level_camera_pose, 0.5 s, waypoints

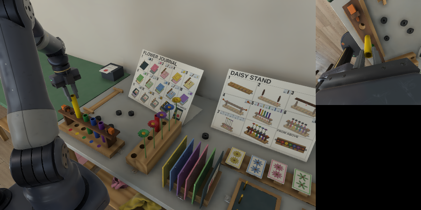R -387 512 754, 10 99 -9, 68 0 74, 23. Base. Camera 727, -1 60 80, 100 2 0
R403628439510599491568500574023 B500500500

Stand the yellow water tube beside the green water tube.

R403637439510599491568500574020
